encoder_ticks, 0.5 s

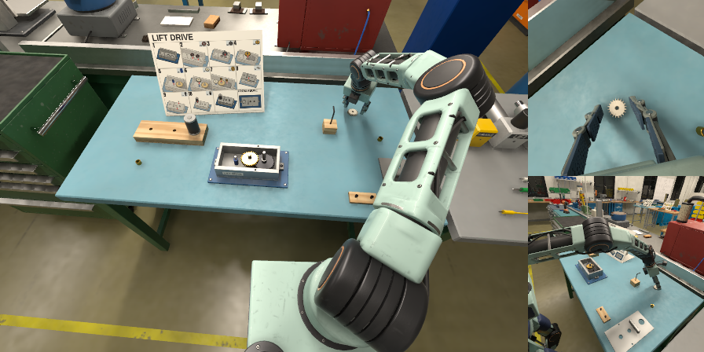R joints 34 71 43 64 -75 43 -120, 761 -220 41, 40 -26 -88, -55 -84 0, 60. Torso joints 429. Base. Camera -10 137 692, 54 2 -84, 3 -100 0
2436,2858,2532,2772,1198,2538,685,60,429,0,0,2048

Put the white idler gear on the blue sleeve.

2439,2880,2540,2768,1169,2534,700,60,430,0,0,2048
